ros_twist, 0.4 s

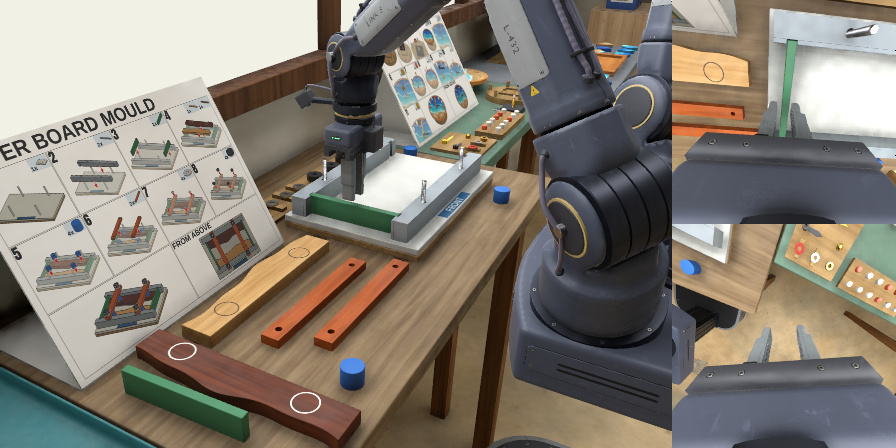R 306 -475 193, 0 1 -100, 48 -88 -1, 36. L 470 35 88, 0 0 -100, 0 -100 0, 19. Base. Camera 5 892 515, 45 -77 -45, -86 -50 0

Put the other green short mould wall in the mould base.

right_twist: {linear: {x: -0.007, y: -0.015, z: 0.000}, angular: {x: 0.00, y: 0.00, z: 0.00}}
right_gripper: {position: 0.036}
left_twist: {linear: {x: -0.025, y: 0.201, z: 0.032}, angular: {x: -0.01, y: 0.01, z: 0.02}}
left_gripper: {position: 0.019}
cmd_vel: {linear: {x: 0.000, y: 0.000}, angular: {z: 0.000}}
